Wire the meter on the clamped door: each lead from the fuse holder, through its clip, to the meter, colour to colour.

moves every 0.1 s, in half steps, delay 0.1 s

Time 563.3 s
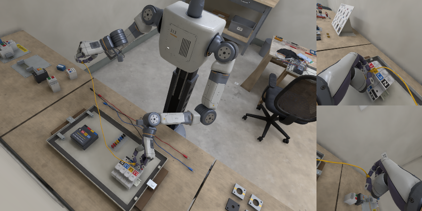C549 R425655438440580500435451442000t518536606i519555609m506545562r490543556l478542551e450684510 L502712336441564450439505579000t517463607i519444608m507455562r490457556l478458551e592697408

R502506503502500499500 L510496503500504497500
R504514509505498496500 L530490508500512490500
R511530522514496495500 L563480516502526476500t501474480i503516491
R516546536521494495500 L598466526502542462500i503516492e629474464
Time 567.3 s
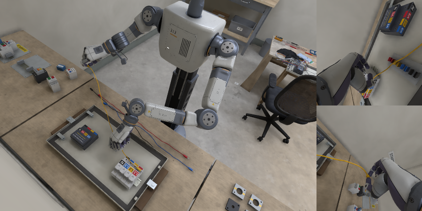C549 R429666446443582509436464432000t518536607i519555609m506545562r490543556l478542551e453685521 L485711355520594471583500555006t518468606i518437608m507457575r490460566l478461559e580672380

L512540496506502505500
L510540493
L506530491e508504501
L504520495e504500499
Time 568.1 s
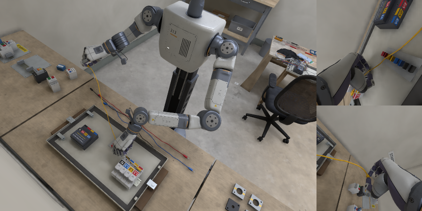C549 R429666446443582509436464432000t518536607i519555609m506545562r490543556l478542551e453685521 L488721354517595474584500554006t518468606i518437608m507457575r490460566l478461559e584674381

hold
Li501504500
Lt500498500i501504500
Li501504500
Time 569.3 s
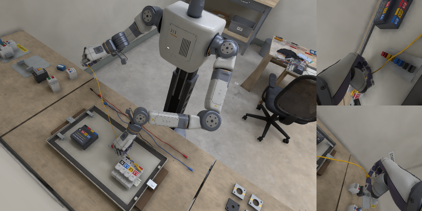C549 R429666446443582509436464432000t518536607i519555609m506545562r490543556l478542551e453685521 L488721354517595474584500554000t518467606i520452607m507457574r490460566l478461559e584674381

Lt501491497i501505497r500500497
Lt501492497i501505497m500500497r500500497l501500497
Lt501495498i501502498m500500497r500500497
Lt500498500i500498500m500500497r500500497l501500498
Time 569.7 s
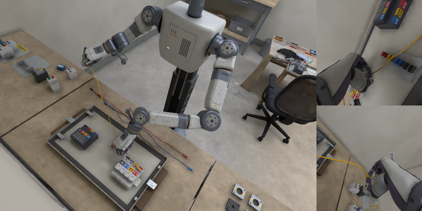C549 R429666446443582509436464432000t518536607i519555609m506545562r490543556l478542551e453685521 L488721354517595474584500554000t518463605i521452606m507457570r490460562l479461556e584674381

Lm500500497r500500497l500500498
Lm500500497r500499498
Lm500499499l500499499
hold
Li500502500
hold
L500496500i500501500m500500501r500500501l500500501
L500488500t500502500i499495500m500501503r500500502l500500502
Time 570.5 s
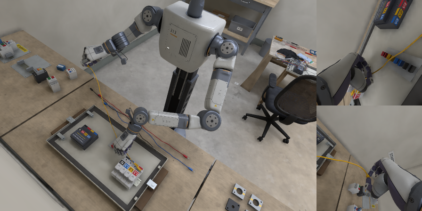C549 R429666446443582509436464432000t518536607i519555609m506545562r490543556l478542551e453685521 L488721354517595474584500554000t517462606i520450607m507456567r490459560l479460554e584674381

L498478501t500505501i498490500m500501504r500501505l500500503
L496470508t500505501i498489500m500501504l500500503
L493470515m499501503
L493476517m499500502r500500502
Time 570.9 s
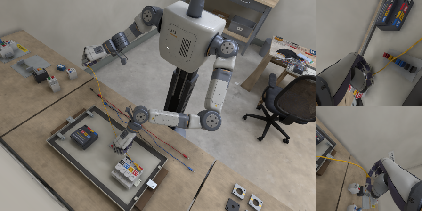C549 R429666446443582509436464432000t518536607i519555609m506545562r490543556l478542551e453685521 L487716355516595474584500554003t517467607i518440607m507457572r490460565l479460558e583673380

L494486512m500499502l500501501
L496494505
hold
Ll501501501
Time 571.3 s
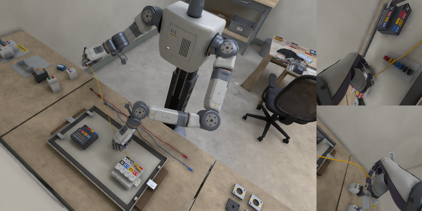C549 R429666446443582509436464432000t518536607i519555609m506545562r490543556l478542551e453685521 L486713357517595474584500554006t517468607i518438608m507456574r490460566l479461559e582672380

hold
L500500500502500499500
L501506502505500494500
L501512502511502487500
L500520503518504480500
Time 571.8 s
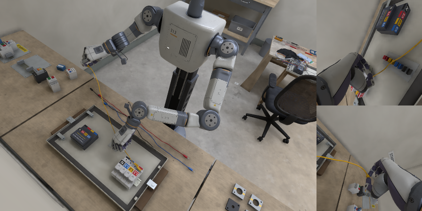C549 R429666446443582509436464432000t518536607i519555609m506545562r490543556l478542551e453685521 L487715357522595478584493553006t517468607i518438608m507456574r491460566l479461560e581672380

Rt502523484i506477480 L501524504523506474500
L501524504521506475500
L501518502516506481500
hold
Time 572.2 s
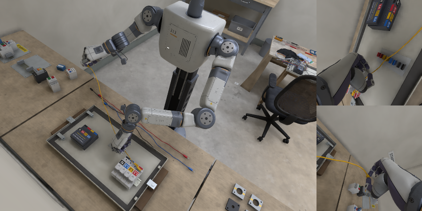C549 R429666446443582509436464432000t518536607i519555609m506545562r490543556l478542551e453685521 L487719358534593489584475548005t517468607i518438608m507456574r491460566l479461560e574669380

L501502502504502495500
L501500502502500499500
hold
hold
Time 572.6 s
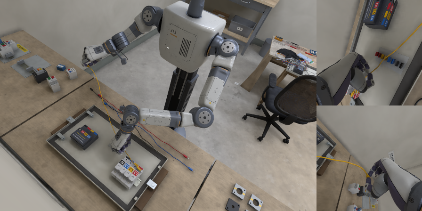C549 R429666446443582509436464432000t518536607i519555609m506545562r490543556l478542551e453685521 L488719359536593490584472547005t517468607i518438608m507456574r491460566l479461560e573669380

L505510496498500501500
L509520496
L512524496
L506518498
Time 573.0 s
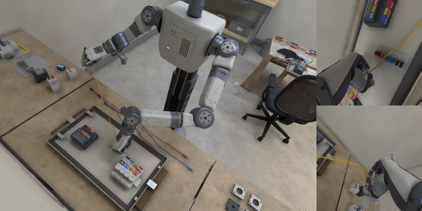C549 R429666446443582509436464432000t518536607i519555609m506545562r490543556l478542551e453685521 L489722358536593490584473547005t517468607i518438608m507456574r491460566l479461560e575670381

L503510498
hold
hold
Lt500495499i500505500
hold
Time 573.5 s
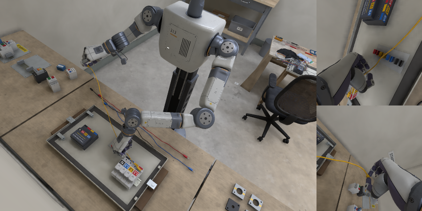C549 R429666446443582509436464432000t518536607i519555609m506545562r490543556l478542551e453685521 L489723358536593490584473547004t517467607i518439608m507456574r491460566l479461560e575671381

Li500505500
L500500500i500505500
Li500505500
Lt500504500i501505500
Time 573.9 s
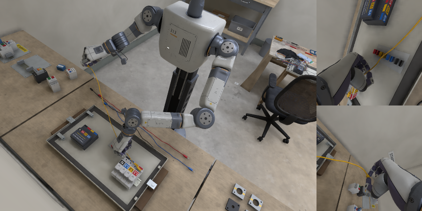C549 R429666446443582509436464432000t518536607i519555609m506545562r490543556l478542551e453685521 L489723358536593490584473547000t517463606i519445608m507456574r491460566l479461560e575671381

Li501505499
Li501505499
Li500505499
Lt500497500i500502499m500500499r500500499
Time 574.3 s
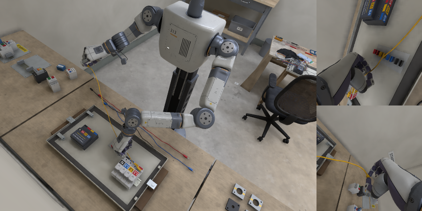C549 R429666446443582509436464432000t518536607i519555609m506545562r490543556l478542551e453685521 L489723358536593490584473547000t518467606i519451608m507456574r491460566l479461560e575671381

Lt501494498i501503497m500500497r500500497l500500498
Lt500492497i501505496
Lt500493497m500500497r500500497l501500497
Lm500500497r500500497
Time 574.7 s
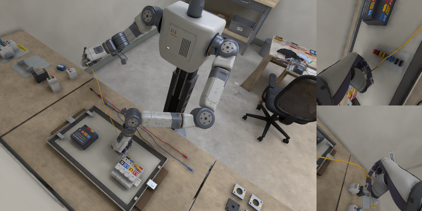C549 R429666446443582509436464432000t518536607i519555609m506545562r490543556l478542551e453685521 L489723358536593490584473547000t518463605i520451607m507456571r491460563l479461557e575671381

Li501505497m500500497l501500497
Li501506497m500500497r500500497
Lm500500497l500500498
Lt501494498m500500497r499500497l500500498
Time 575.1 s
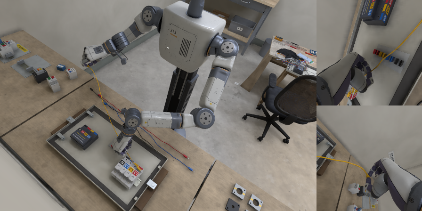C549 R429666446443582509436464432000t518536607i519555609m506545562r490543556l478542551e453685521 L489723358536593490584473547000t518463605i521452607m507456567r491460560l480461554e575671381

Li500506496m500500497l500499498
Lt501493498m500500497r500499498
L500502500m500499498l500499499
Lm500499498r500499499l500499499
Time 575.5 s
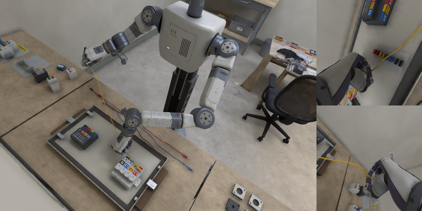C549 R429666446443582509436464432000t518536607i519555609m506545562r490543556l478542551e453685521 L489723358536593490584473547000t518462606i520452607m507456564r491460558l479460552e575671381

Lr499499499
L500498500r499499499l500499499
L502490499498498501500r500499499
L504480495497496502500r500498499l500499499
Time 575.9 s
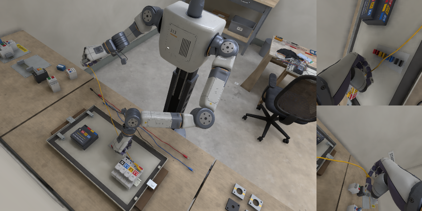C549 R429666446443582509436464432000t518536607i519555609m506545562r490543556l478542551e453685521 L489723358536593490584473548000t518462606i520451607m507455563r490459557l478459551e575671381

R500502497 L506462488495492504500e509486486
L510446483495488506500e510480480
R501502494 L514436482495484506500
R501502494 L520434483492484506500
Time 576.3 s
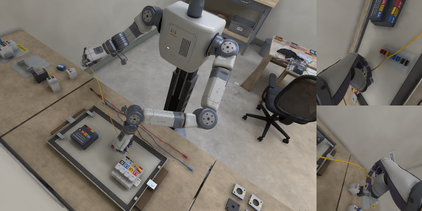C549 R429667445443582509436464432000t518536607i519555609m506545562r490543556l478542551e453685521 L492712355533594489580479556000t518462606i520451607m507455562r490457556l478458551e578668378

R501504494 L527430483492484506500
R501504494 L533430484492484506500
R501504494 L537432486492482506500
R501502492 L536436489492482506500
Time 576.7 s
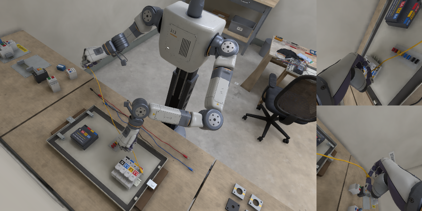C549 R429667444443582509436464432000t518536607i519555609m506545562r490543556l478542551e453685520 L497700352530594487575485565000t518462606i520451607m507455562r490457556l478458551e583665375

R500502493 L538448498492482506500
R500504493 L540464508490480507500
R501504494 L543486518489478508500
R501504494 L543502526489478508500
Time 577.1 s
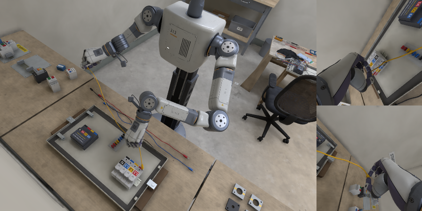C549 R429668442443582509436464432000t518536607i519555609m506545562r490543556l478542551e453686519 L506692353526595484564495576000t518462606i520451607m507455562r490457556l478458551e589665373

R501502494 L535518524490482507500
R501504494 L523530518494486505500
R500504493 L508542511e511514509
R500504493 L499550508
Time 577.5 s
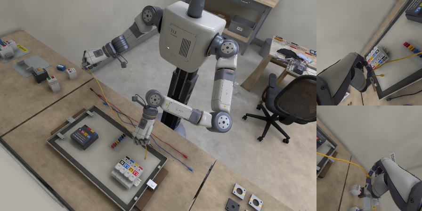C549 R429669441443582509436464432000t518536607i519555609m506545562r490543556l478542551e453686518 L510697356525595482558500581000t518462606i520451607m507455562r490457556l478458551e593669376

R500504493 L490552507
R501504494 L487552509500500500500
R501502494 L482552513
R501502494 L479550515
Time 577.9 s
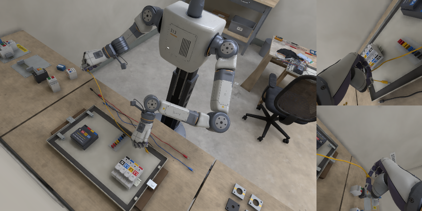C549 R429669440443582509436464432000t518536607i519555609m506545562r490543556l478542551e454686517 L508708358525595482558500582000t518462606i520451607m507455562r490457556l478458551e592673378

R500504493 L476552518
L474550519
R499502496 L474546519
R500502497 L474544519
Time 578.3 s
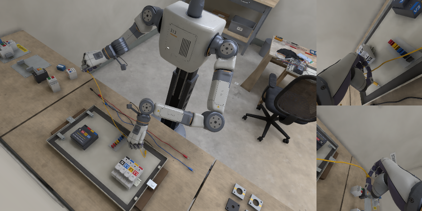C549 R429670439443582509436464432000t518536607i519555609m506545562r490543556l478542551e454687516 L503718362525595482558500582000t518462606i520451607m507455562r490457556l478458551e588677382

R500502497 L474540519
R500500497 L474538519e475510513
R500500497 L472536520
R500502497 L473534517
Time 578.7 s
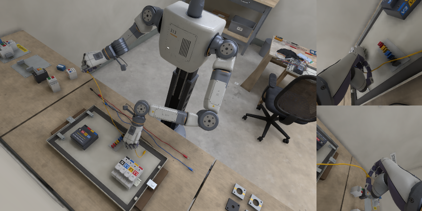C549 R429670438443582509436464432000t518536607i519555609m506545562r490543556l478542551e454687516 L497726366525595482558500582000t518462606i520451607m507455562r490457556l478458551e583679385

L479526515
L488520511
L494510505
R502500499
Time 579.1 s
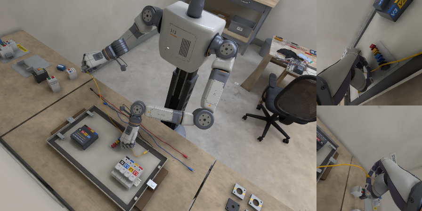C549 R429670438443582509436464432000t518536607i519555609m506545562r490543556l478542551e454687515 L494730368525595482558500582000t518462606i520451607m507455562r490457556l478458551e580681388

hold
hold
hold
hold
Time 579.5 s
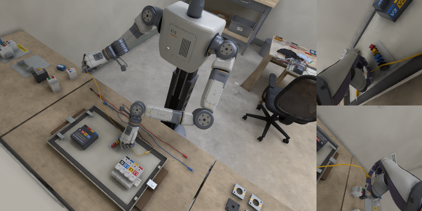C549 R429671438443582509436464432000t518536607i519555609m506545562r490543556l478542551e454687515 L494730368525595482558500582000t518462606i520451607m507455562r490457556l478458551e580681388

hold
L496496501
L490490500
L481480501
L474474502
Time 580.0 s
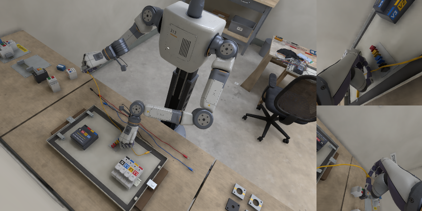C549 R429670438443582509436464432000t518536607i519555609m506545562r490543556l478542551e454687515 L492728368525595482558500582000t518462606i520451607m507455562r490457556l478458551e578680388

L467472502500496500500
L467476502500492500500
L465484506500488500500
L463490507500484500500
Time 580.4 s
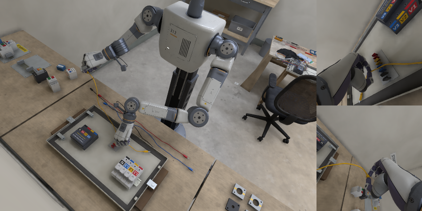C549 R429670438443582509436464432000t518536607i519555609m506545562r490543556l478542551e454687515 L485723368526595484553500585000t518462606i520451607m507455562r490457556l478458551e570678389

L461496508497480500500
L461498508497480500500
L470500507500484500500
L481498504500488500500
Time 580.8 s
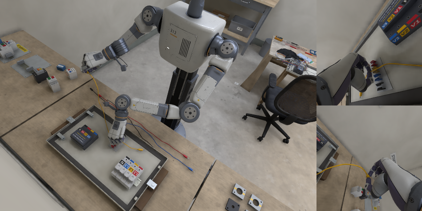C549 R429671438443582509436464432000t518536607i519555609m506545562r490543556l478542551e454687515 L478723370528595487542500591000t518462606i520451607m507455562r490457556l478458551e560676394

L491498501
hold
hold
hold
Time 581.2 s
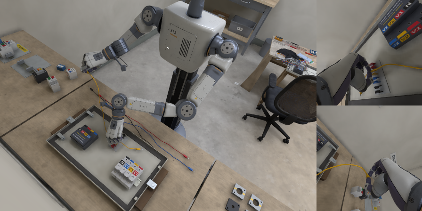C549 R429670438443582509436464432000t518536607i519555609m506545562r490543556l478542551e454687515 L478722370528595487540500592000t518462606i520451607m507455562r490457556l478458551e558676395

hold
L497502502500504500500
L494502505500510500500
L487504509500518500500
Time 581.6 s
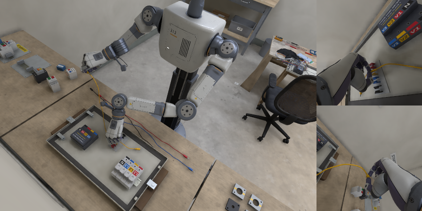C549 R429671438443582509436464432000t518536607i519555609m506545562r490543556l478542551e454687515 L477722371528595486544500590000t518462606i520451607m507455562r490457556l478458551e558676395

L482504513501522502500e504496492
L481506514501522502500
L481508511501520502500
L484512509500514500500
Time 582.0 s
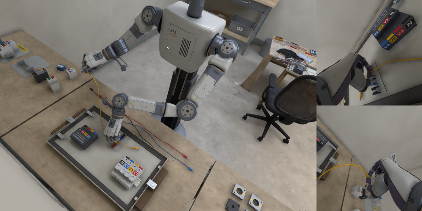C549 R429670438443582509436464432000t518536607i519555609m506545562r490543556l478542551e454687515 L473724373525595483556500583000t518462606i520451607m507455562r490457556l478458551e558675394

L486512508
L490510507
L495508504
L498504501t501497498i500502497m500501503r500501502l500501501
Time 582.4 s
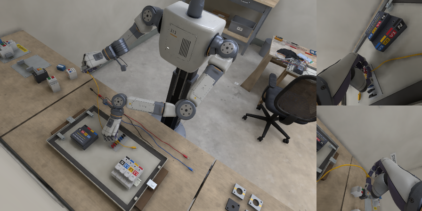C549 R429671438443582509436464432000t518536607i519555609m506545562r490543556l478542551e454687515 L471726374525595482558500582000t518462606i520451607m507455563r490457556l478458551e557676396

Lt500502500i499493500m500501506r500501504l501502505
Lt500505500i498488500m499501510r500502508l500501505
Lt500506501i498489501l501502507
Li499493501m500500505r500501505
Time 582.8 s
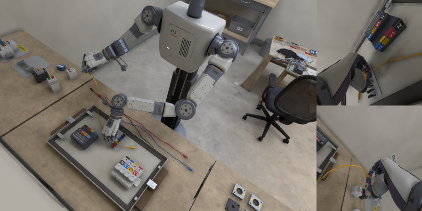C549 R429670438443582509436464432000t518536607i519555609m506545562r490543556l478542551e454687515 L471726374525595482558500582002t517466606i518441607m506457572r490459563l478460557e557676396

hold
Lm500500501r500500502l500500501
Rt501523485i506477479 L500498500i500501500r500500501
L500490500i500501500
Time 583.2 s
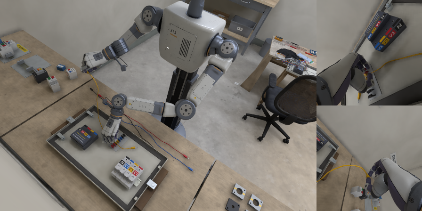C549 R429670438443582509436464432000t518536607i519555609m506545562r490543556l478542551e454687515 L471726374525595482558500582006t517468606i518438608m506457574r490460566l479461560e557676396

L502480499
L508464497500496497500
L517456493498490494500
L537460486495480486500
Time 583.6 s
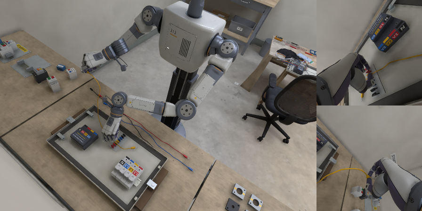C549 R429670438443582509436464432000t516536607i519555609m506545562r490543556l478542551e454687515 L474719373528594482554500584006t517468606i518438608m506457574r490460566l479461560e557674394

L558476478492470479500
L573490475490462473500
L579500470489458471500e495492496
L578508471489460471500e496494498
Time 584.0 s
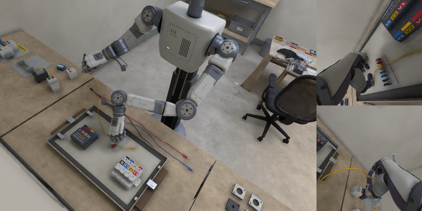C549 R429670438443582509436464432000t515536607i519555609m506545562r490543556l478542551e454687515 L489717368548587486531498595006t517468606i518438608m506457574r490460566l479461560e557673393

L572512473490462473500e497496500
L555512480492472479500e496494498
L537508486495482486500e497490492
L519504492497490492500e498490494
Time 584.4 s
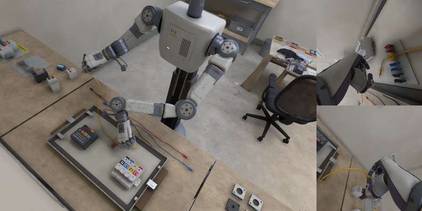C549 R429670438443582509436464432000t515536607i519555609m506545562r490543556l478542551e454687515 L499718364560580491515500599006t517468606i518438608m506457574r490460566l479461560e556672392

hold
hold
hold
hold
L500512503501488502500e485480493
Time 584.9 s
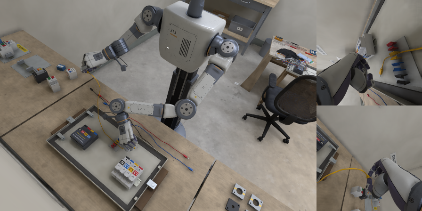C549 R429671438443582509436464432000t515536607i519555609m506545562r490543556l478542551e454687515 L500718364561579492512500599006t517468606i518438608m506457574r490460566l479461560e556671392

L499524506501474502500e471474501
Rt505523485 L499530506500466500500e461476514
L499532506500468500500e462486522
L501534504500480500500e471488518
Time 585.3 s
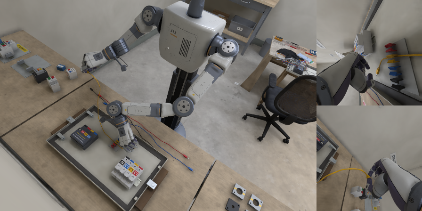C549 R429671438443582509436464432000t515536607i519555609m506545562r490543556l478542551e454687515 L499723366561579503496500600006t517468606i518438608m506457574r490460566l479461560e549667394

L501536502e483492510
L500528500e489496505
L500518500e492496503
L500508500e498498501
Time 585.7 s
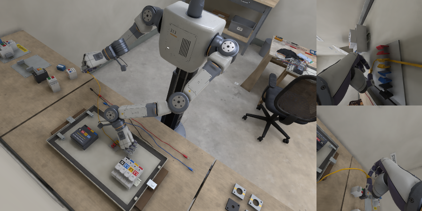C549 R429671438443582509436464432000t515536607i519555609m506545562r490543556l478542551e454687515 L500729366561579507490500599006t517468606i518438608m506457574r490460566l479461560e547666396

hold
hold
L500504500
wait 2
L500500500t500499500i500499500
